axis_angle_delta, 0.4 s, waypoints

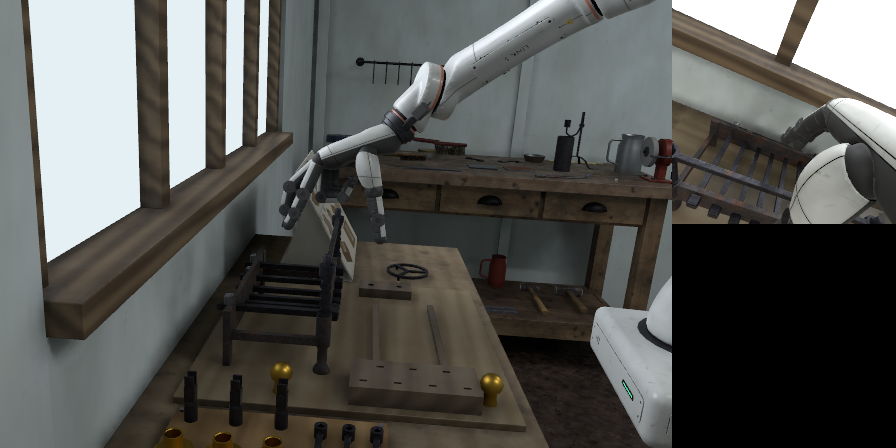R 632 -106 210, 7 22 -97, 100 -1 7, 136, tips 21 -15 175, 33 144 178, 9 149 178, -14 57 94, -30 55 85. Base. Camera 476 891 481, 15 -96 -26, -98 -16 5

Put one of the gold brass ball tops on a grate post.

position: 0.6 2.6 1.5; rotation: -0.90 -0.41 -0.15 0.1; gripper: 11.6; thumb: 0.0 1.6 0.2; index: 0.0 -0.9 0.0; middle: 0.0 -1.2 0.0; ring: 0.0 0.0 0.0; little: 0.0 0.0 0.0
base: 0.0 0.0 0.0
